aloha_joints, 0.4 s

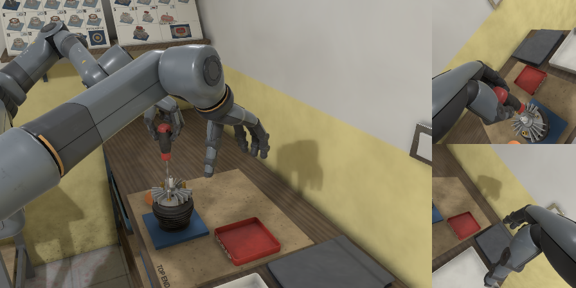R joints 69 111 -45 119 112 -65 13, 514 -334 418, 0 0 -100, 94 35 0, 96, tips 17 -13 122, 29 106 123, 6 107 125, -18 107 121. L joints 110 65 -84 131 80 -64 72, 488 -14 349, -1 0 -100, -91 41 1, 25, tips 16 -26 123, 25 -68 125, 6 -66 124, -13 -41 58. Torso joints 722. Base. Camera 223 -862 738, 40 81 -43, 89 -45 -2
[1.912, 1.133, -1.475, 2.279, 1.389, -1.112, 1.254, 0.26, 0.016, -0.026, 0.123, 0.025, -0.068, 0.125, 0.006, -0.066, 0.124, -0.013, -0.041, 0.058, 1.197, 1.942, -0.778, 2.077, 1.948, -1.134, 0.220, 1.00, 0.017, -0.013, 0.122, 0.029, 0.106, 0.123, 0.006, 0.107, 0.125, -0.018, 0.107, 0.121, 0.722, 0.000, 0.000, 0.000]

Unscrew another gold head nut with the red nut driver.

[2.107, 0.824, -1.563, 2.103, 1.565, -1.627, 2.168, 0.11, 0.019, -0.041, 0.119, 0.024, -0.060, 0.123, 0.006, -0.060, 0.122, -0.013, -0.041, 0.058, 1.197, 1.944, -0.778, 2.079, 1.948, -1.133, 0.220, 1.00, 0.017, -0.013, 0.122, 0.029, 0.106, 0.124, 0.006, 0.107, 0.125, -0.018, 0.107, 0.121, 0.722, 0.000, 0.000, 0.000]
